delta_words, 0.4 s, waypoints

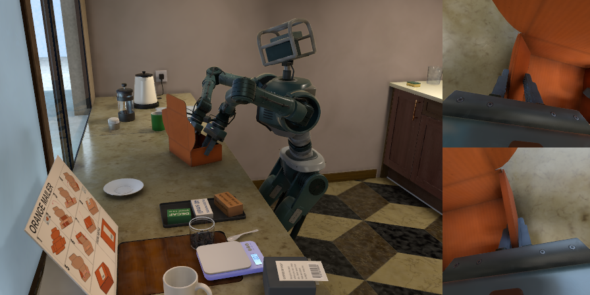R -184 666 1877, -49 83 -29, -51 0 86, 9. L -72 635 1688, -47 85 -23, -50 -5 86, 31. Base. Camera 692, 0 34 94, 100 0 0

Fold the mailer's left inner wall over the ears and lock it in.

R left 6 down 16 near 2 tipnear 2 tipleft 2 close 2 L down 22 near 12 tipnear 5 tipleft 2 close 18 B500500500
